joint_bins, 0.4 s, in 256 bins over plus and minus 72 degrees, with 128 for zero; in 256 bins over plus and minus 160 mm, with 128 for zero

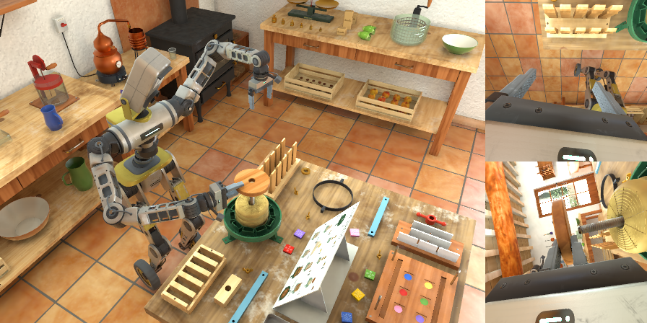R joints 65 25 -64 79 -44 28 21, 577 60 288, 30 95 0, 0 0 -100, 20. L joints 4 128 6 90 129 -98 4, 341 451 393, 0 0 -100, 0 -100 0, 110. Torso joints 408. Base. Camera 1323 -679 1358, -52 53 -67, 73 68 -3

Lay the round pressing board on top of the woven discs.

118 125 133 123 129 132 116 0 128 128 128 128 128 128 128 255 128 128 128 128
